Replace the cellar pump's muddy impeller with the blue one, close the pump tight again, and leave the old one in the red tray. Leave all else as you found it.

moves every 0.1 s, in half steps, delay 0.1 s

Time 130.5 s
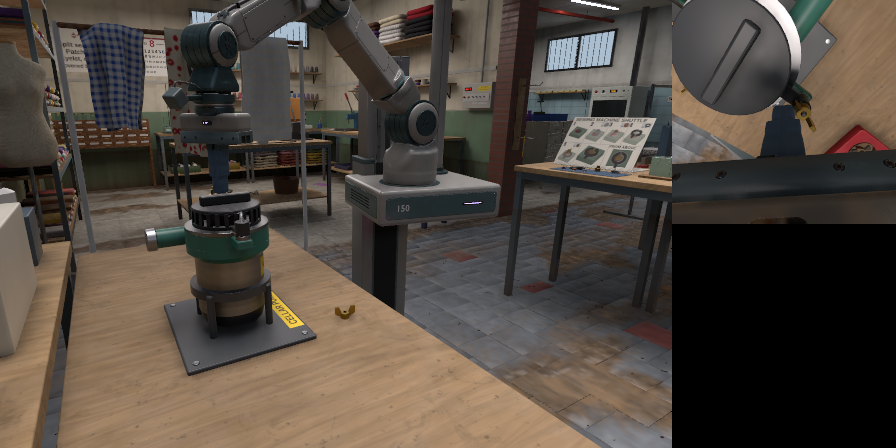C515 R449534426500600500405500531000e492442497

R497470507
R489480514e496494515
R482492516500500500530e489502514
R479500514
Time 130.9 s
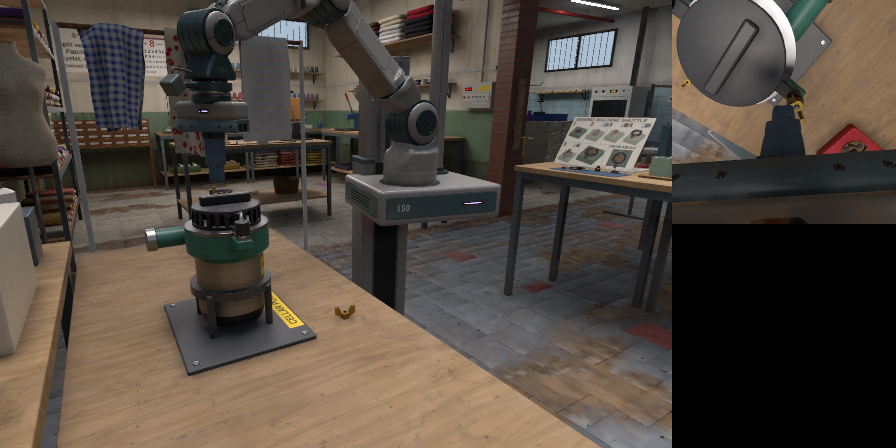C515 R448529428500600500404500529000e492441498

R487500510
hold
hold
hold
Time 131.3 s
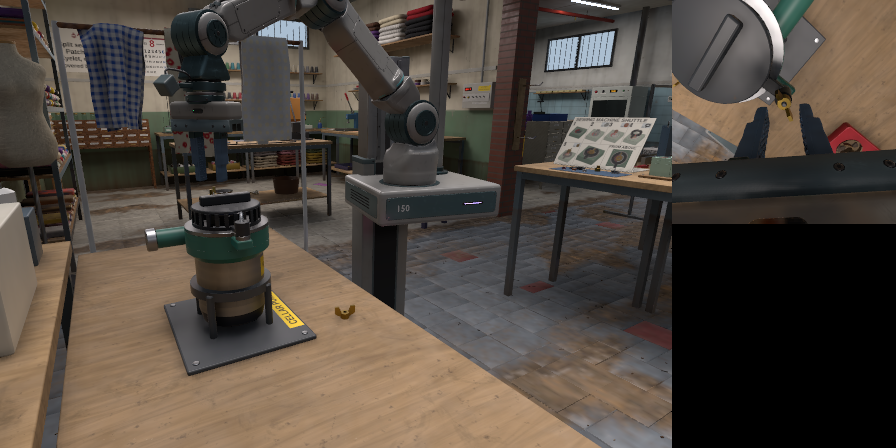C515 R445529429500600500404500529030e490441499

hold
R500500500
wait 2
R500510500500508500500
R500520500500514500500
R502530501
R500530500500504500500
R500526500
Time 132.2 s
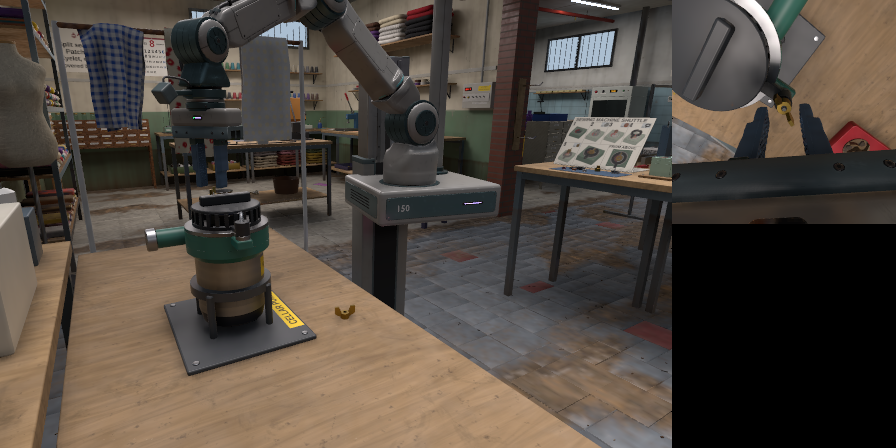C515 R445533429500600500406500535030e490442498

R500520500
R500512500
R500504500500500500470
hold
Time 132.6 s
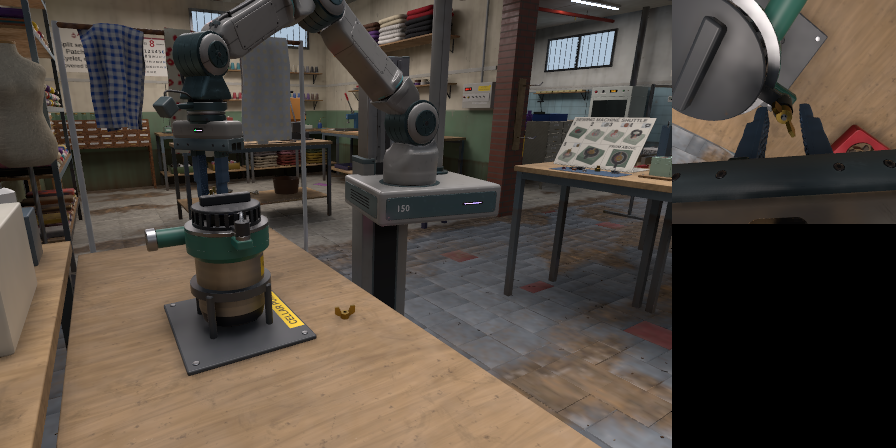C515 R445537429500600500406500535030e489444498

hold
hold
R500500500500504500500
R500500500500528500500
R500500500500556500500
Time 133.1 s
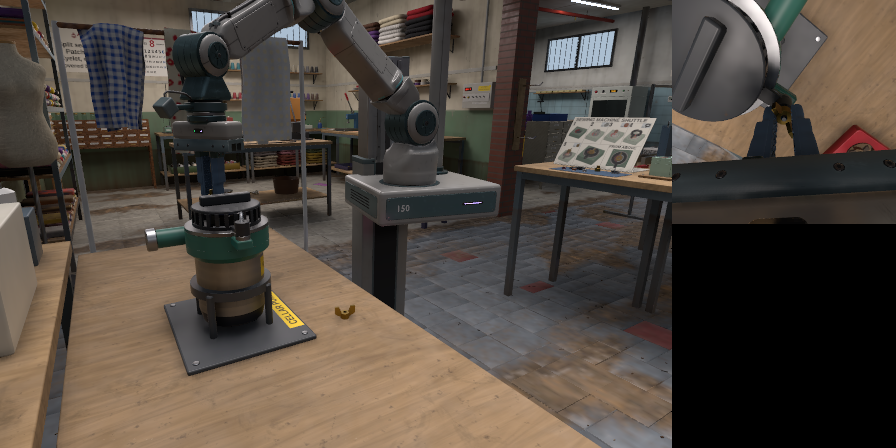C515 R445537429500600500407500536014e489444498

R500500500500586500500
R500498500499602502500
R500498500499600502500e518492484
R500498500499590502500
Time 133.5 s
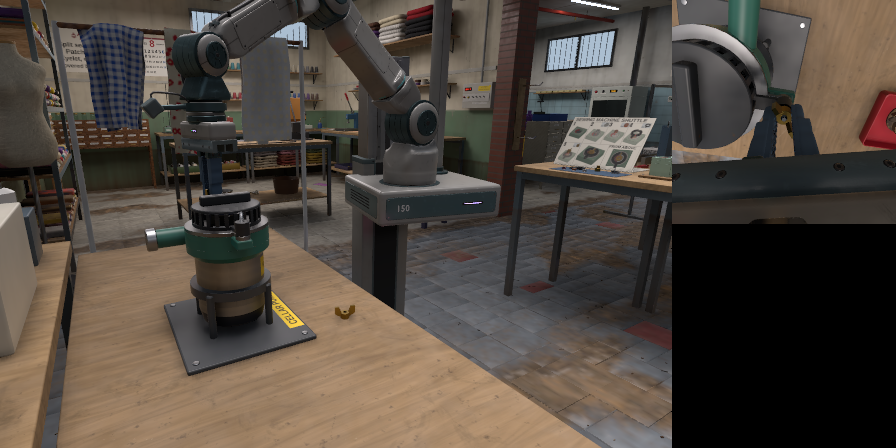C515 R445537429500600500445500583014e493442494

R500498500500574500500
R500498500500560500500
R500498500500546500500
R500498500499536502500
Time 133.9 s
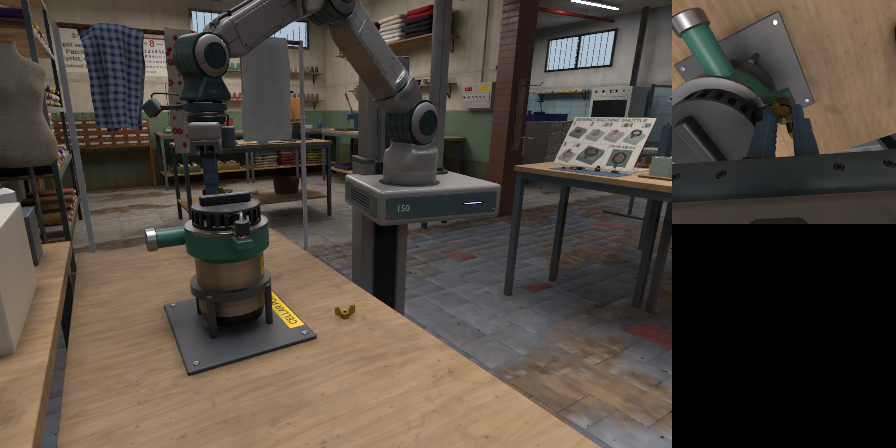C515 R445537429500600500486500599014e495442492

R500498500499522502500
hold
R500498500500504500500
hold
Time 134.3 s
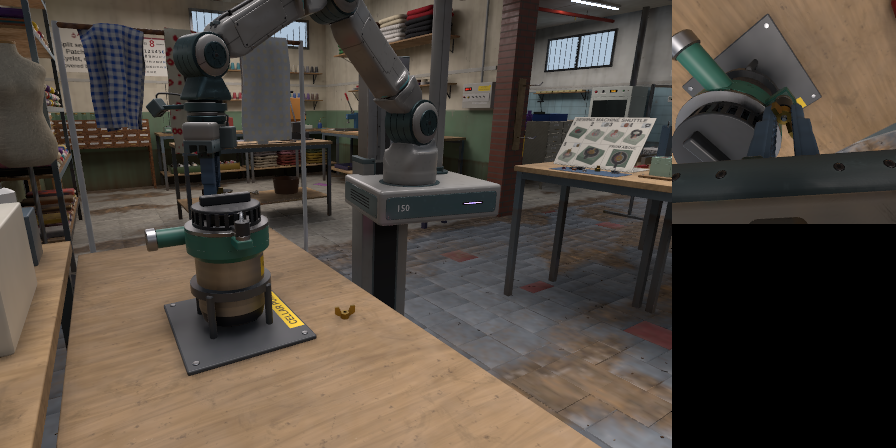C515 R445537429500600500502500600014e497441491

hold
R500498500500502500516
hold
hold
hold
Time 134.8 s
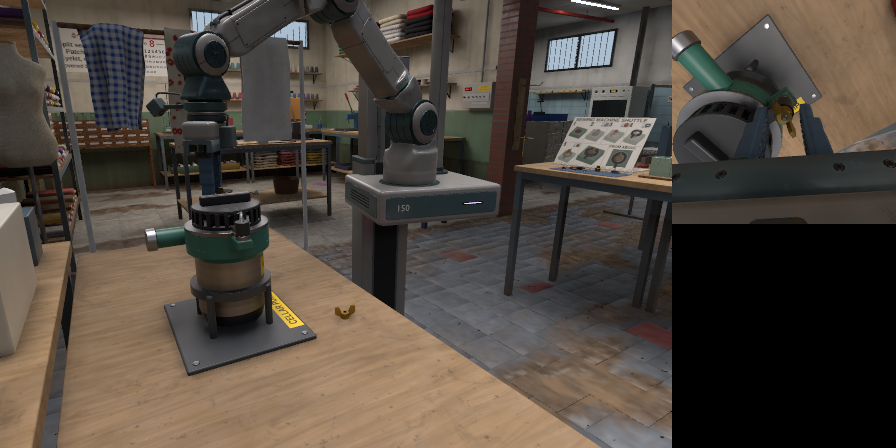C515 R445537429500600500503500600030e497441491

hold
hold
R502488501
R503474500
R507456498500496500500
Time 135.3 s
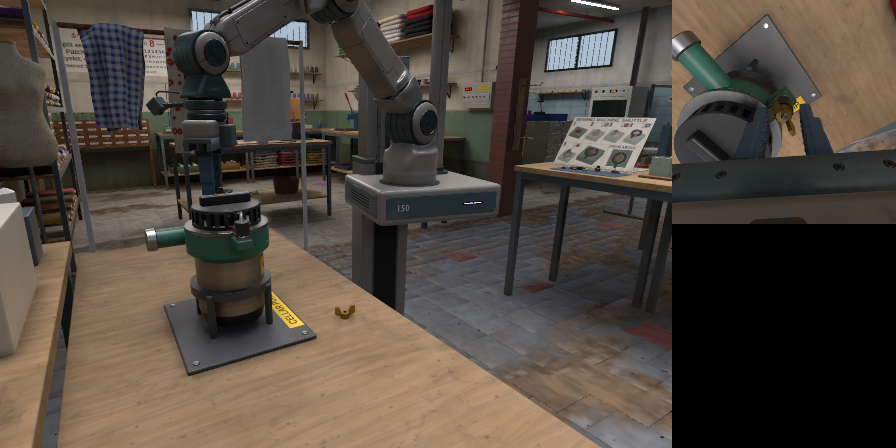C515 R445536430500600500503500600030e497441491

R518448494500488500500
R547458489500470500500
R579480482500450500518e529472515
R609506473500430500500
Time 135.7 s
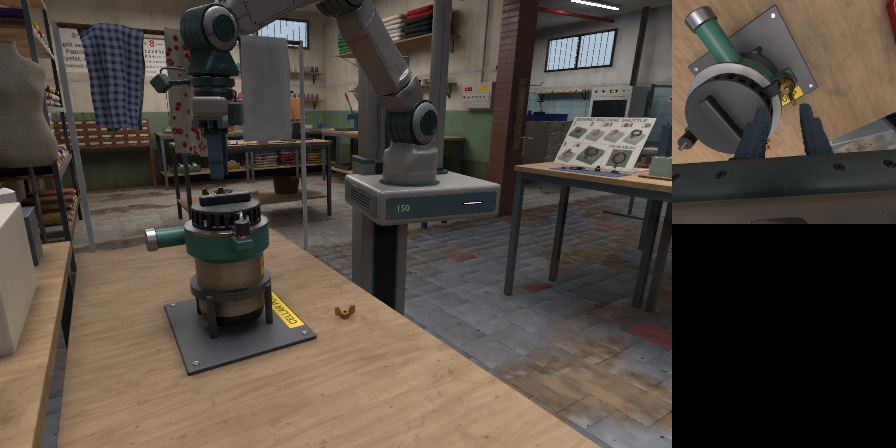C515 R452527428500600500489500599030e501437493

R625522467501420498500
R626542468501414498500
R614558471500414500500
R594584476500414500500
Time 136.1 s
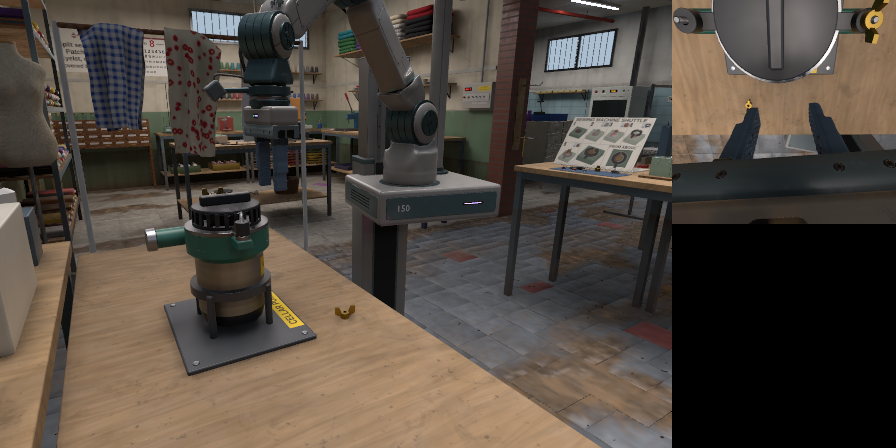C515 R479535422500600500432500573048e508433493

R580604480501414498500e478534464
R571620483501416498500e468548456
R564624485500416500500e469554449
R562620484500418500500e476560444
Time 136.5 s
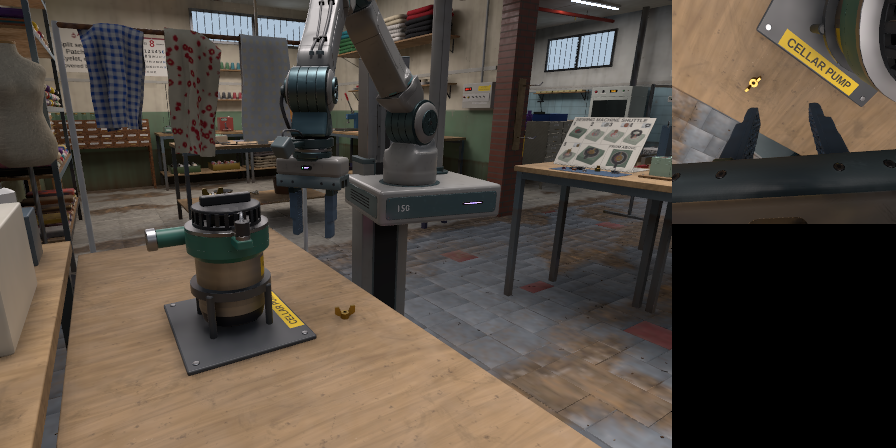C515 R492554418500600500404500529048e504438487

R558612485500424500500
R544586490500442500500
R531556494500462500500
R514526496500482500500
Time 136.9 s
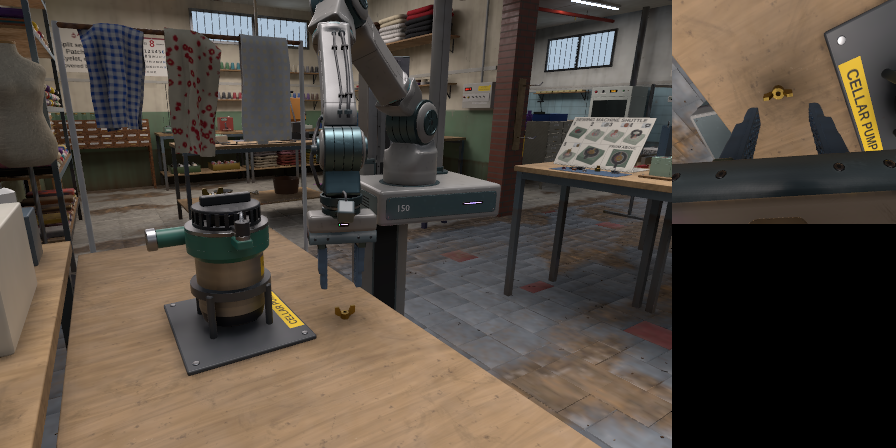C515 R503575416500600500402500479048e501451475

hold
hold
hold
hold
R500514500
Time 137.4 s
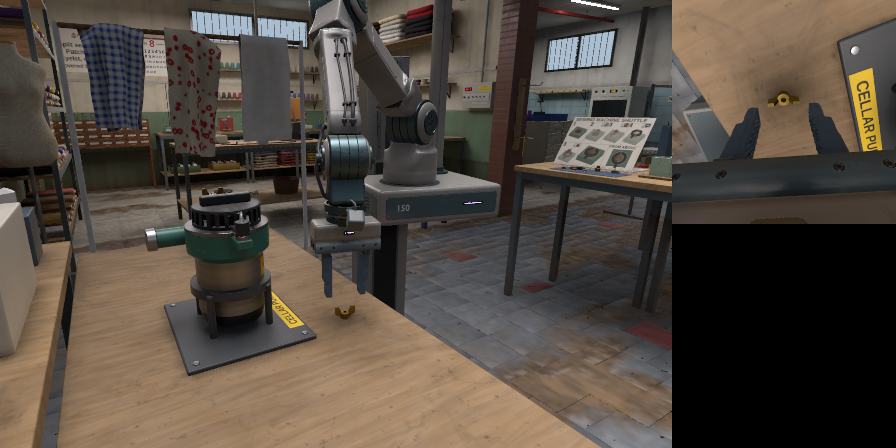C515 R504576416500600500403500477048e500452474

R502526501
R503534500
R501532498
R499528502
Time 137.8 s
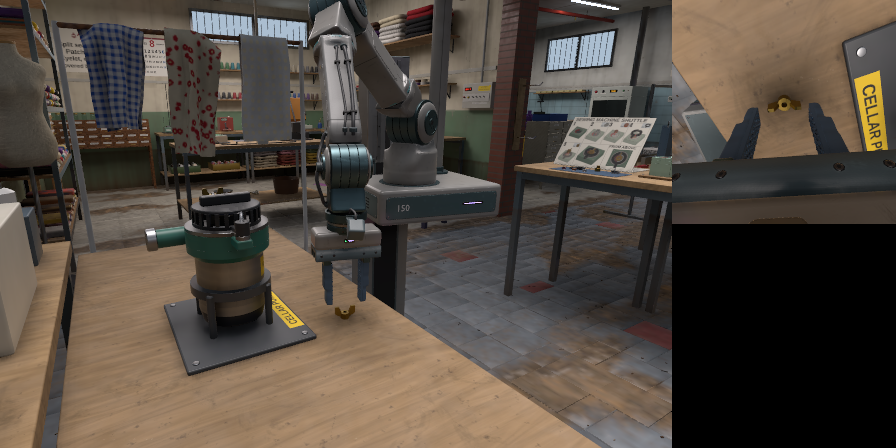C515 R504581416500600500403500477048e500455472

R499522502
R500510500
hold
hold
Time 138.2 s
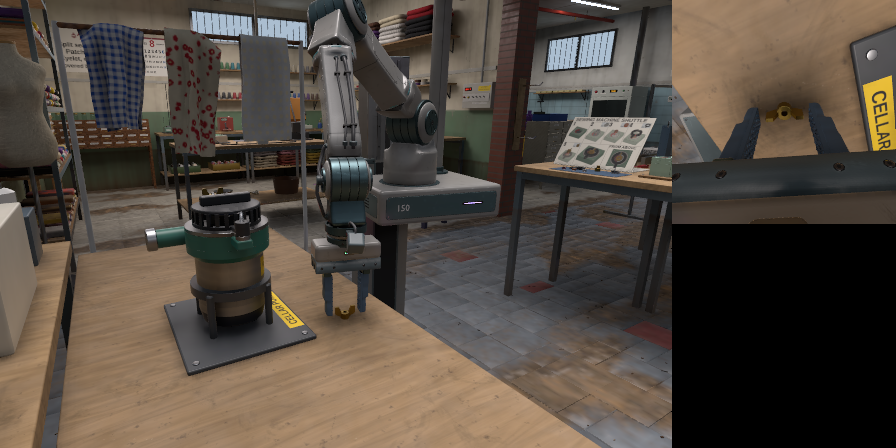C515 R504585416500600500403500477048e500457470

R500500500500498500460
R500500500500498500460
R500500500500500500465
hold
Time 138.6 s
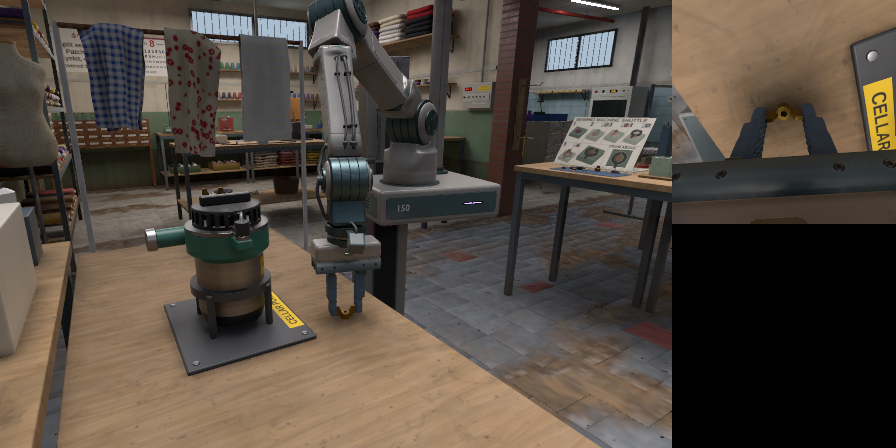C515 R504585416500600500403500476035e500457470

R500494500
R500484500
R500474500
R500470500
R500474500
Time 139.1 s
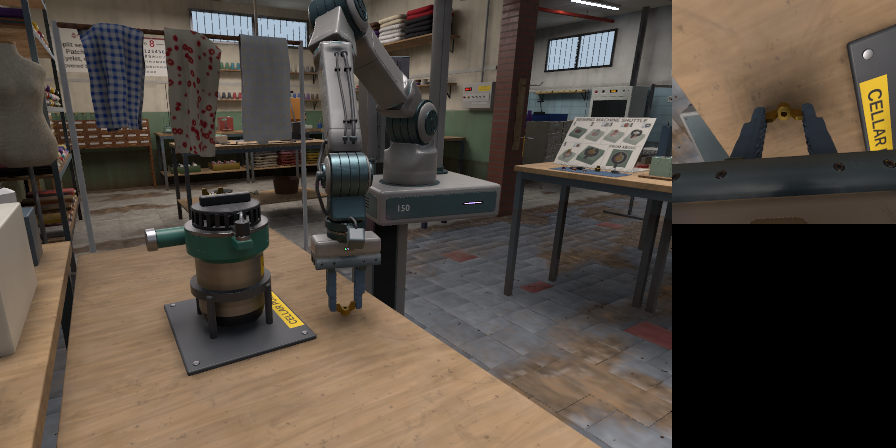C515 R504582416500600500403500477035e500456471

hold
hold
hold
hold
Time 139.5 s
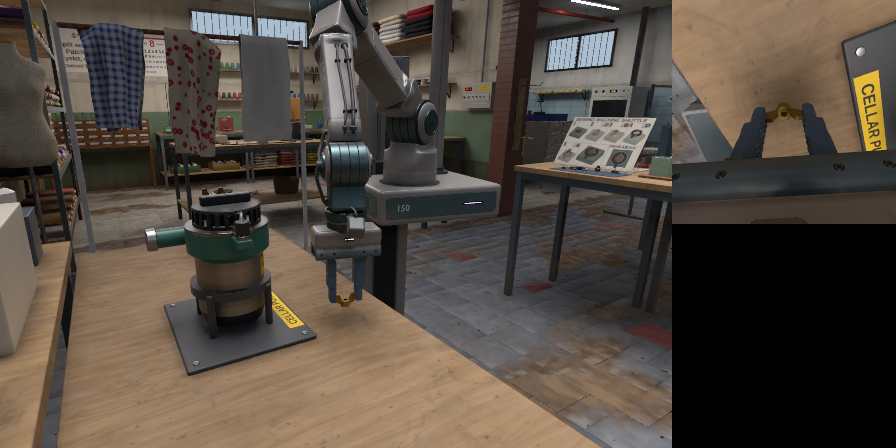C515 R504579416500600500403500477035e501454473

R495482496500498500500
R488458493500496500500
R476422485500492500500e488470537
R468396482500490500500e488464547
R460376476500488500500
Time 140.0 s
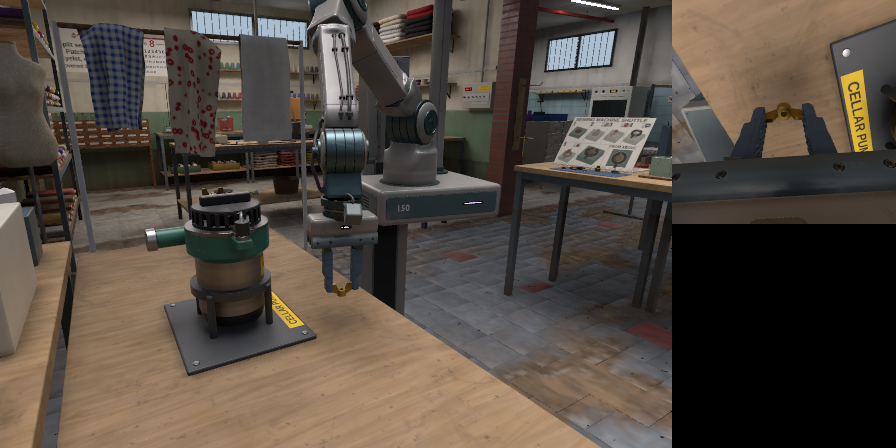C515 R501569414500600500404500473035e499448479

R460370476500486500500
R459370474500486500500
R453376472501486498500
R438394462501486498500
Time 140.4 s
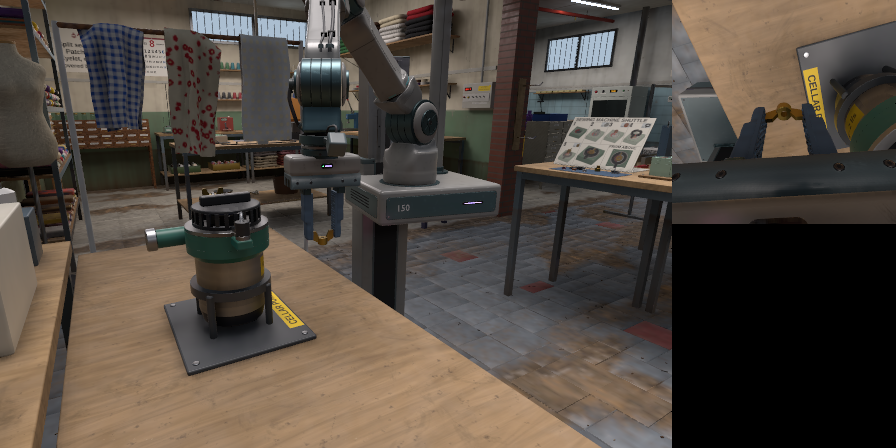C515 R493546409500600500406500465035e500443485

R421418454500486500500e476528488
R406448444500488500500
R400468442500488500500
R418482452502490501500
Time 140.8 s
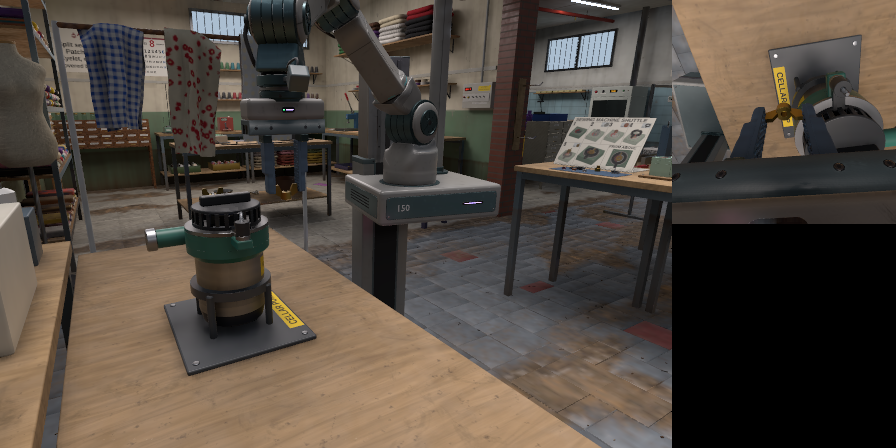C515 R479528401501600500410501456035e496447484

R447490467500494503500
R474496484
hold
R498502499500500500500
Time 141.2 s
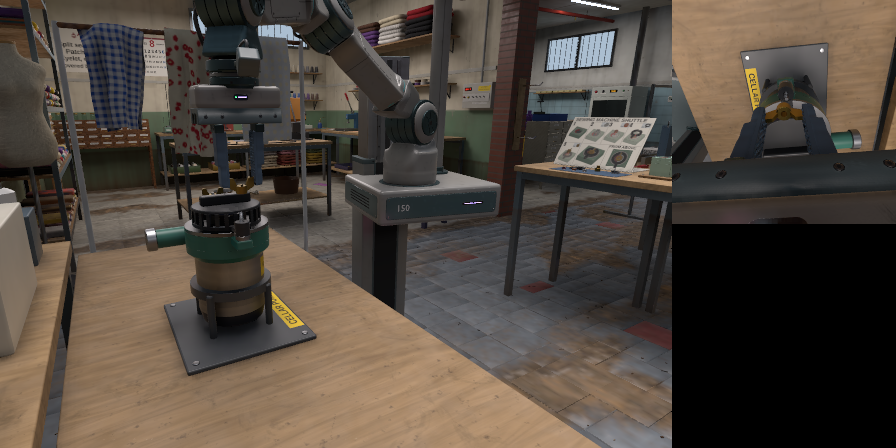C515 R466525393500600500412500452035e493457476

hold
hold
R500510500
R500520500
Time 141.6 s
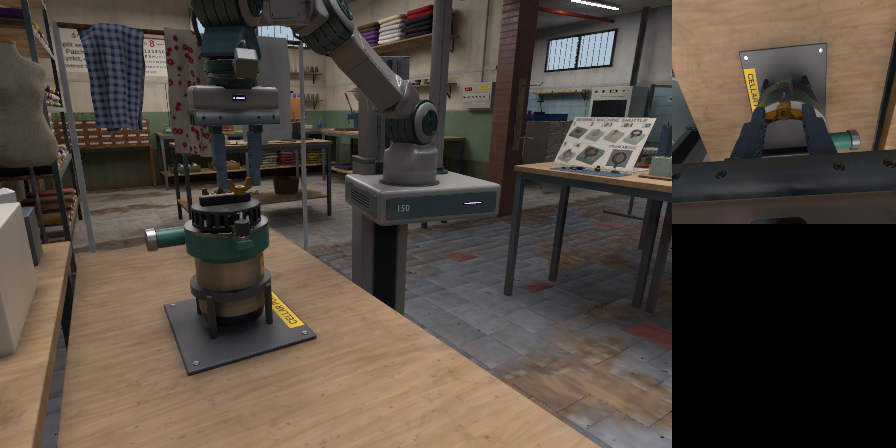C515 R466525393500600500412500452035e493457476

R500526500
R500526500
R500526500
R500524500
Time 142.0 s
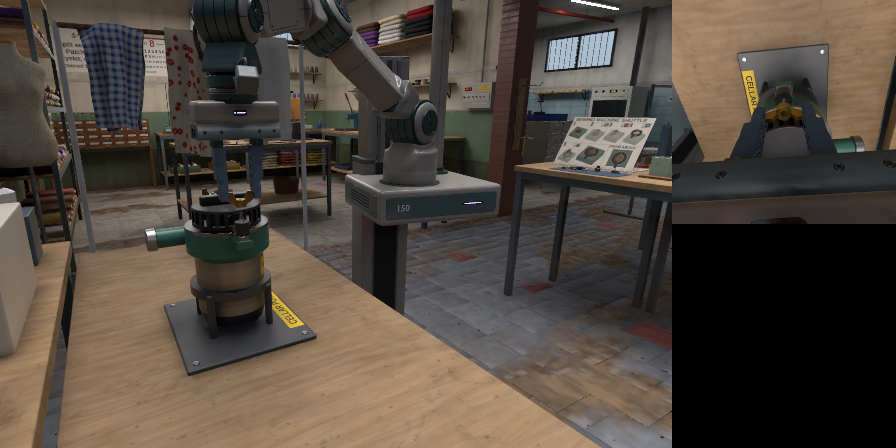C515 R466530393500600500412500452035e493458476

R500522500
R500520500
R500512500500504500500
R501504498500512500500
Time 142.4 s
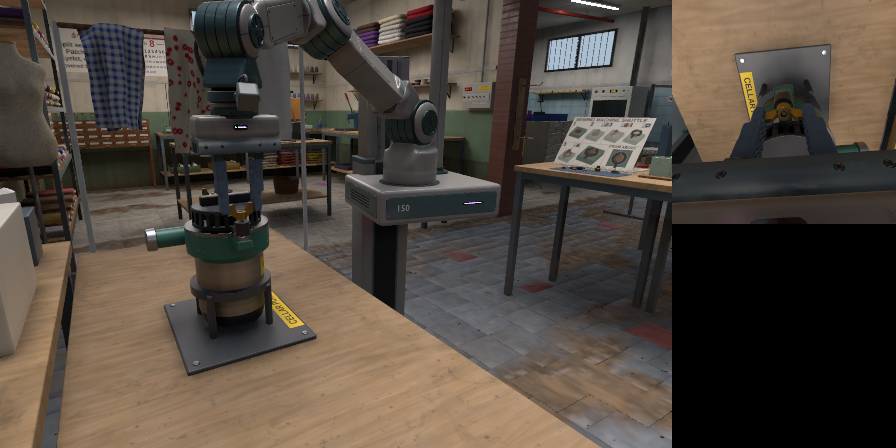C515 R466534393500600500412500452035e492460475

R501504498500540500500
R501504498499572502500
R501504498499598502500e511494496
R500504500499612502500
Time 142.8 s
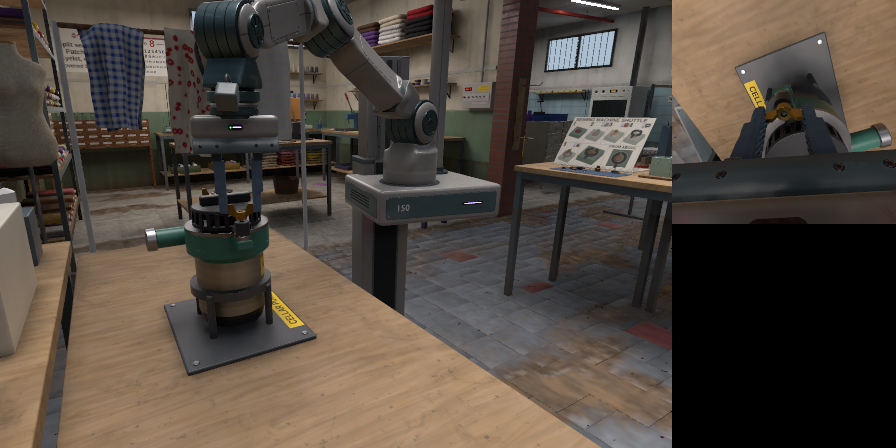C515 R466534393500600500400500494035e494459474

R500504500499618502500
R500504500499620502500
R500504500499622502500
R500502500499620502500
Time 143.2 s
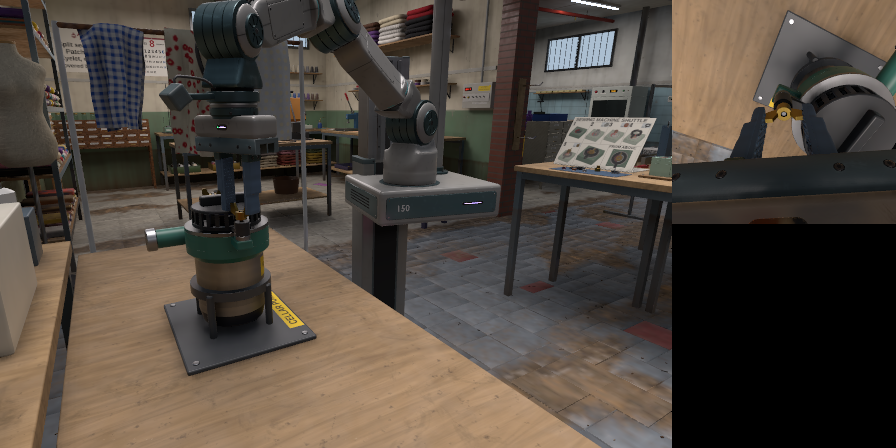C515 R466534393501600500421500561035e497457473

R500502500500610500500
R500502500500594500500e512494494
R501498498499558502500
R501494498
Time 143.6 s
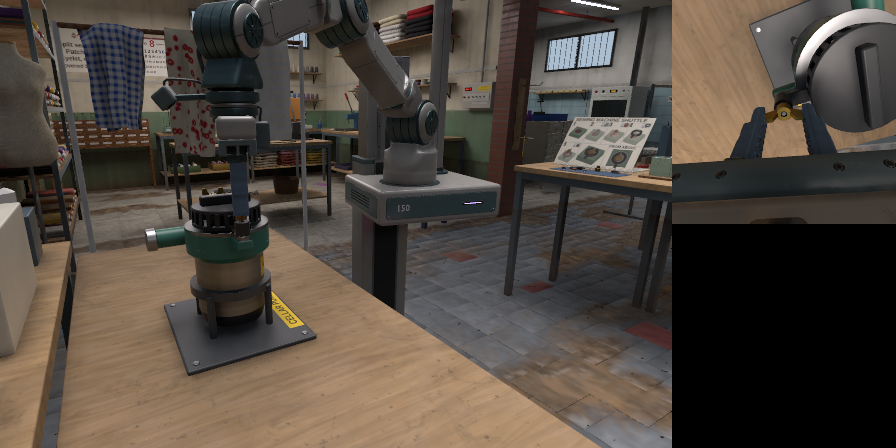C515 R466534393501600500480500598035e501456471

R501492498
hold
hold
R500492500500500500513
hold
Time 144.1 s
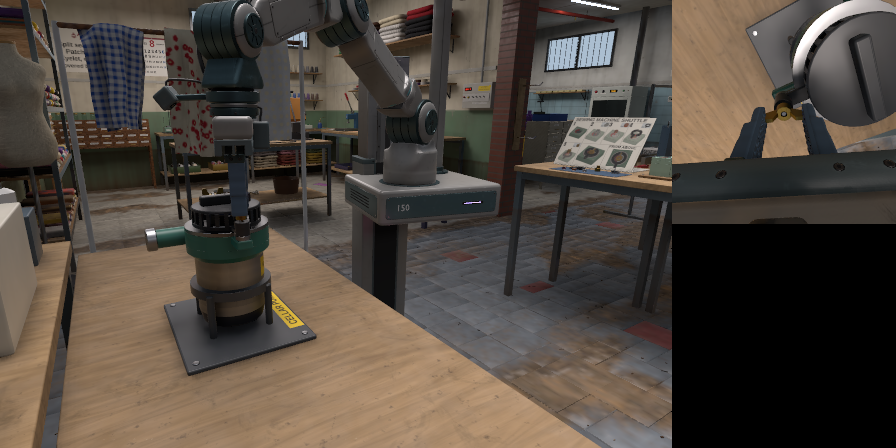C515 R466534393500600500484500599035e501455471

hold
hold
R500496500
R500480500
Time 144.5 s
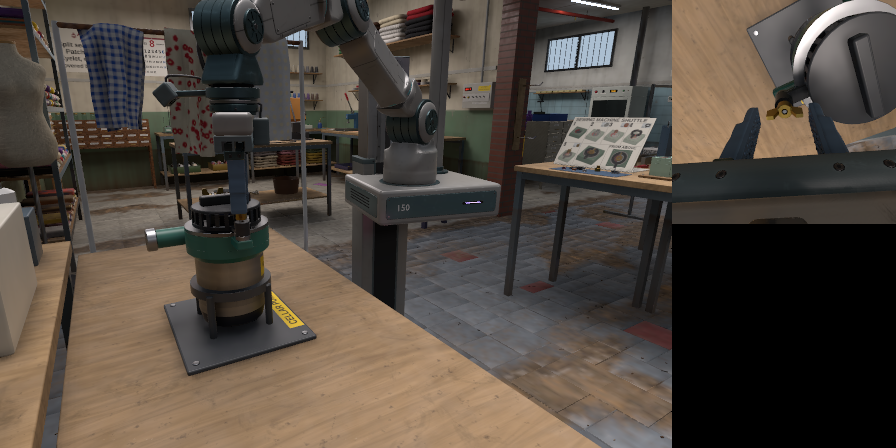C515 R466533393500600500484500599048e501455471

R492476501
R472484500
R465498502
R476502501
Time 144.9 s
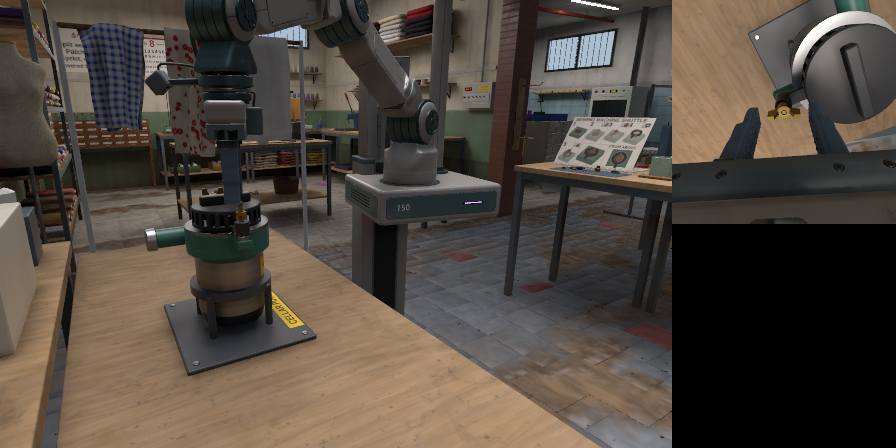C515 R463530393500600500484500599048e501455471

hold
hold
R503500500500500500460
R500500500500500500460
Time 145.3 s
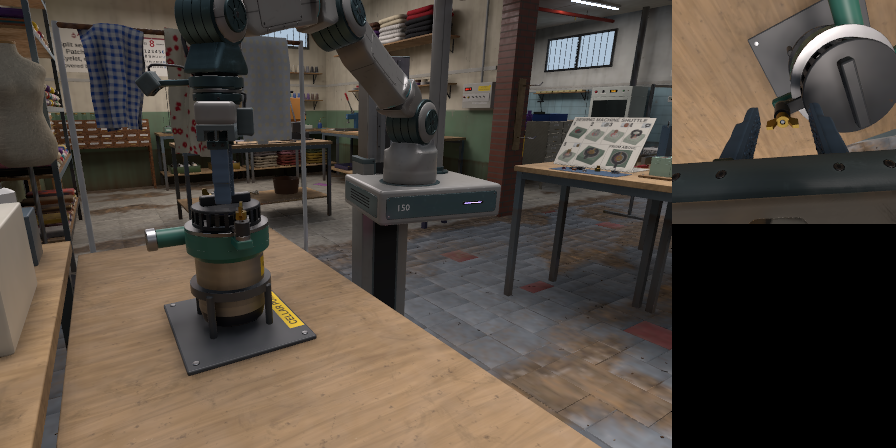C515 R461530393500600500484500599048e499457471

R500500500499500502463
R500500500
R500500500500500500500
hold
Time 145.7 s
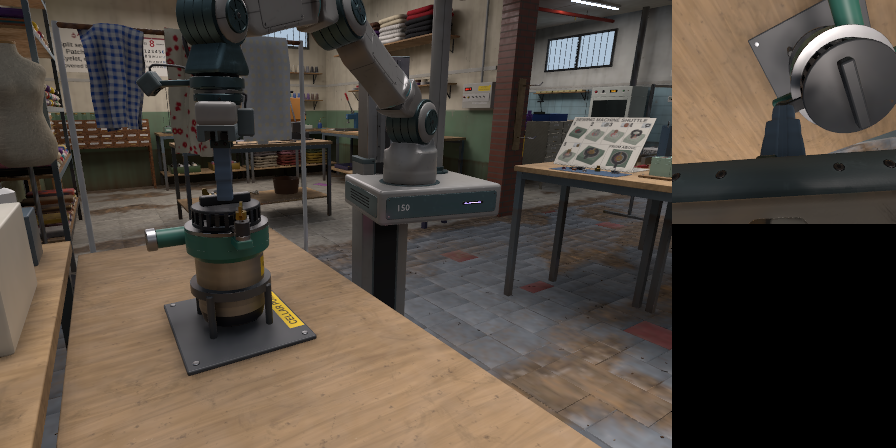C515 R461530393500600500484500599000e500457471

R500508500
R502520501
R504524508500498500500
R507516523500492500500
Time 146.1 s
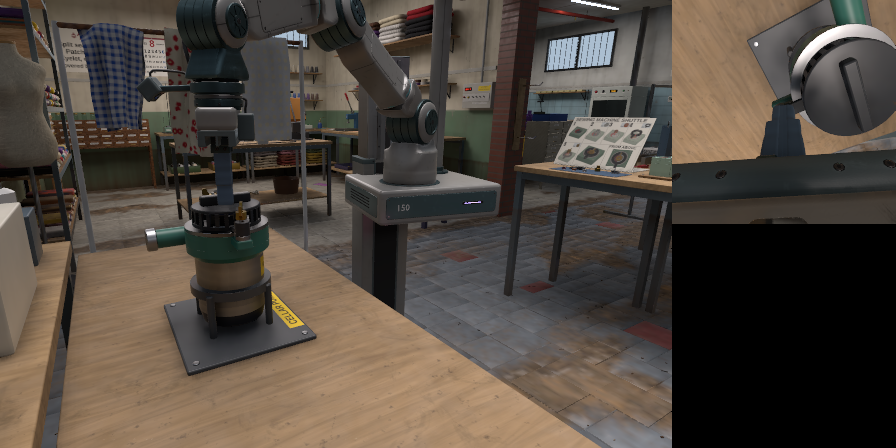C515 R461532393500600500484500599000e499457471

R520504532500488500500
R539498529500486500500
R552498506500486500500
R550500479500484500500
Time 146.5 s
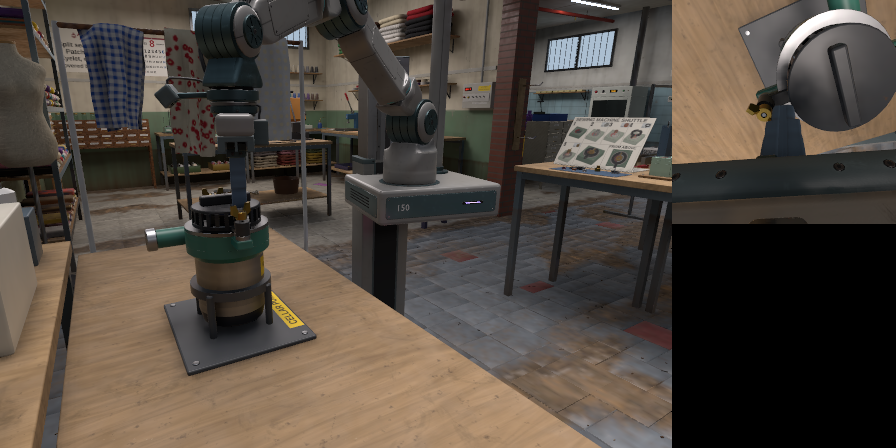C515 R466534398500600500476500597000e501451475

R532500457500484500500
R505500443500486500500
R478500451500486500500
R454500471500486500500
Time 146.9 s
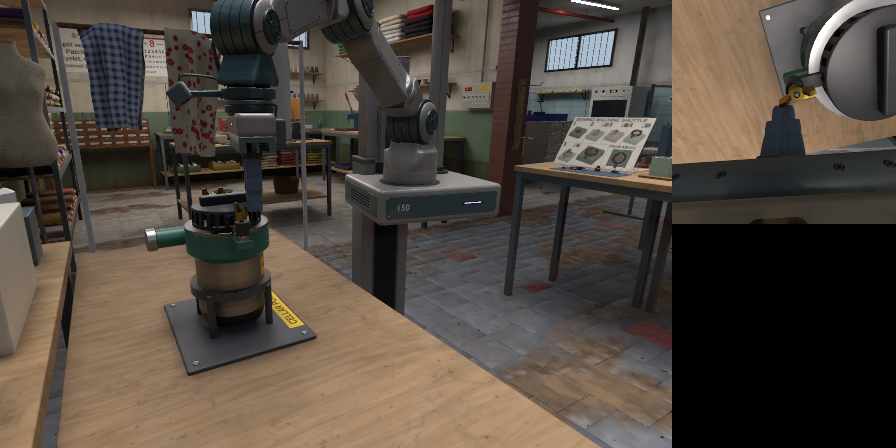C515 R470534389500600500465500594000e503457469

R444500499500486500500
R449500528500486500500e469508516
R472500547500486500500
R497498557500486500500
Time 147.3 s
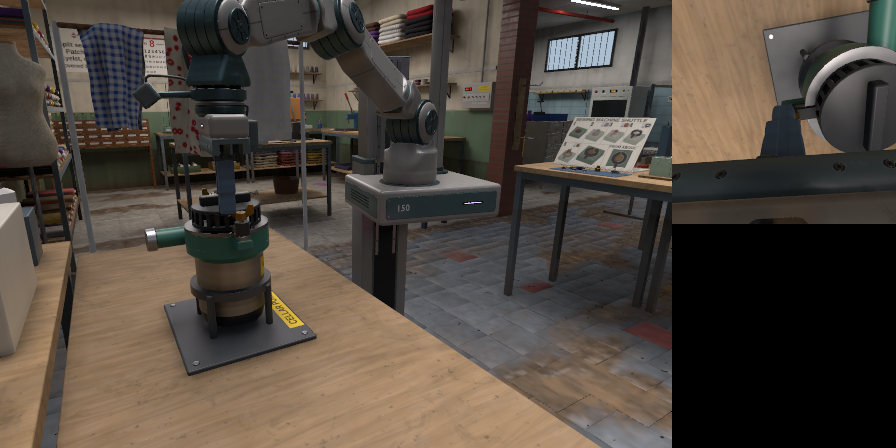C515 R461534391500600500457500590000e499461468

R526498547500484500500
R550500527500484500500
R555500498500486500500
R549500468500486500500
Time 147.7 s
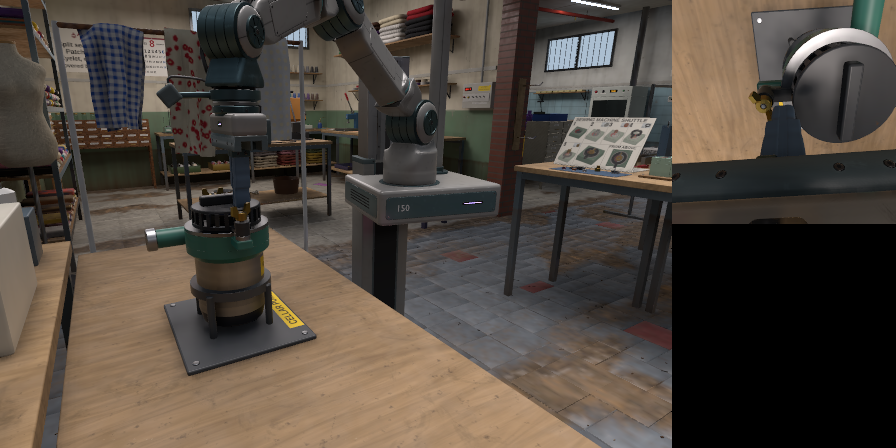C515 R467534399500600499448501585000e499451476

R525500450501486498500
R497502443503486500500
R468500456500486500500
R451500478500486500500
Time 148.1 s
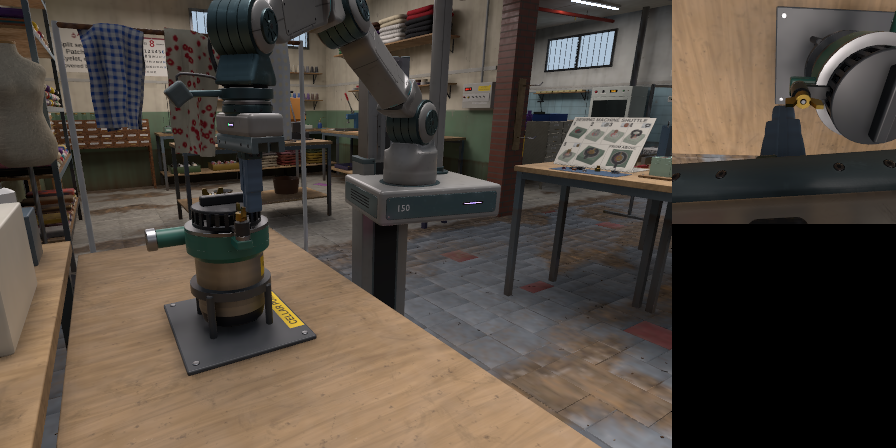C515 R470534389500600500440500580000e501456471

R446500510500486500500
R455500536500486500500
R478500552499484502500
R507498555499486502500e491444552
